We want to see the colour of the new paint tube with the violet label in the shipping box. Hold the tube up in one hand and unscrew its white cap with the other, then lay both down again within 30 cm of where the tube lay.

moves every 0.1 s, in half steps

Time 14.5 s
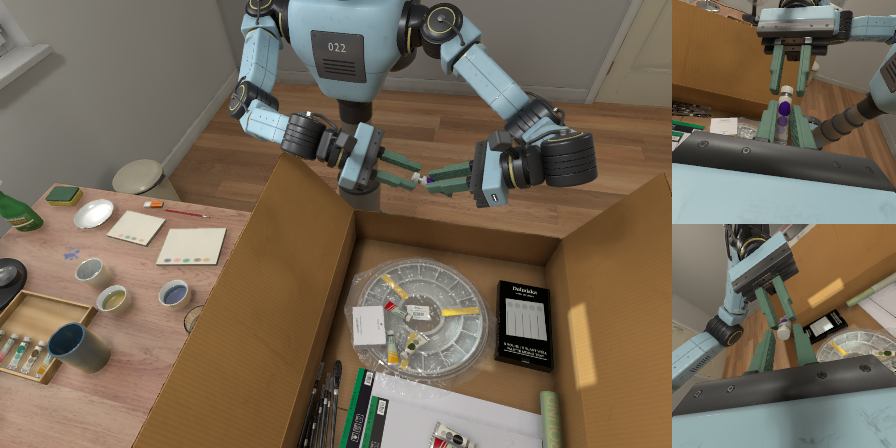C550 R527625379592532478464545418026e438631452 L531627378416545530530492595019e596638424

R500498500610538472500
R500500500608538473500
R500500500610540472500
R500500500608538473500
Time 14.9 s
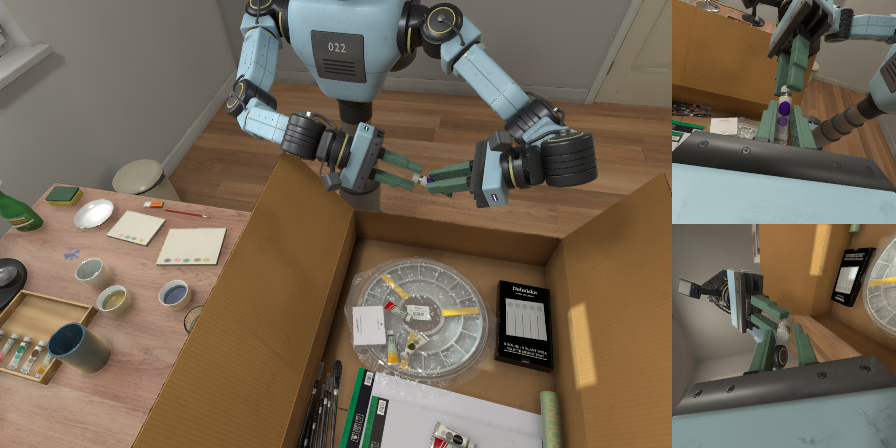C550 R527625379592532478465593490026e437630452 L532627378416545530530492595019e596638424

R500500500608538473500e500498500
R500500500610538472500
R500500500604536473486
R497500500564522484500
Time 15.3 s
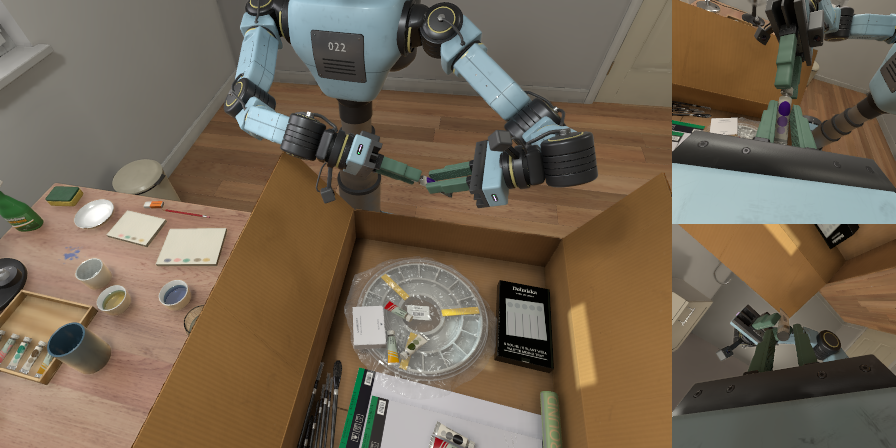C550 R527625379592532478491573567026e437629452 L532627378416545530530492595019e596638424

hold
R501500502504502499500
hold
hold
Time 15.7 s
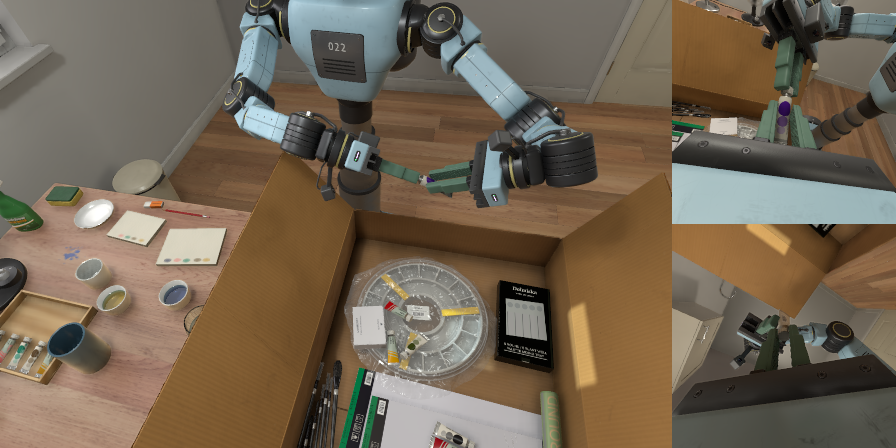C550 R527625379592532478495566575016e436629452 L532627378416545531530492595019e596638424

R500500500
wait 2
R500500500455484512508 L500500500500498500508
R500500500409468523500
R500500500392462527500
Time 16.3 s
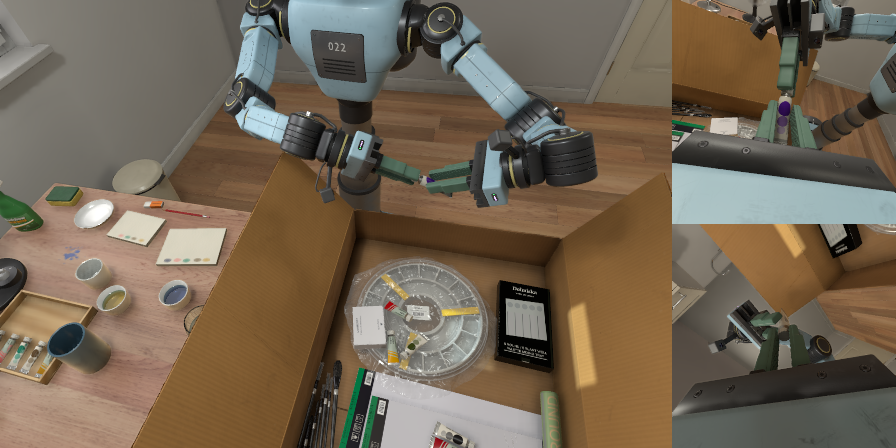C550 R526625379592532478478589539016e437629452 L532627378416545530530492595019e596638424

R500500500392462527500
R500500500390462528500
R500500500390462528500
R498500501390460528500
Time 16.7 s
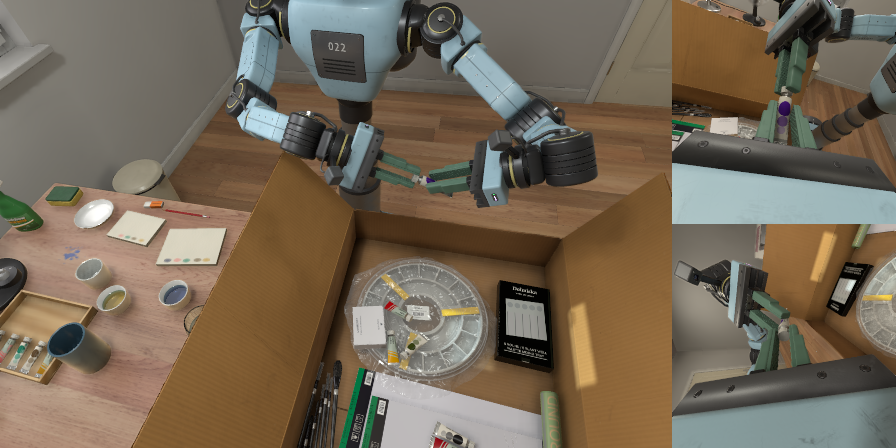C550 R526625379592533478461580455016e438630452 L532627378416545530530492595019e596638424

R498500501392460527500
R500500500389462527500
R500500500391462526500
R500498500390460528500
